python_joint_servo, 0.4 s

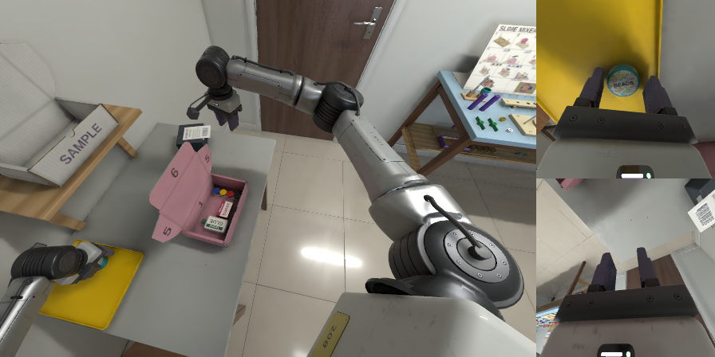R joints 83 43 -72 78 82 -103 -65, 614 -319 228, -2 -1 -100, 99 14 -2, 35. L joints 71 35 -85 74 65 -71 54, 654 250 25, 24 5 -97, 19 -98 0, 62. Torso joints 305. Base. Camera 205 -51 639, 34 -39 -85, -75 -66 0
right.servo_j([1.449, 0.748, -1.251, 1.362, 1.432, -1.803, -1.131])
right.gripper.move(0.035)
left.servo_j([1.236, 0.609, -1.490, 1.294, 1.131, -1.239, 0.943])
left.gripper.move(0.062)
torso.move(0.305)
base.move(0.000, 0.000, 0.000)

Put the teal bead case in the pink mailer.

left.gripper.move(0.057)
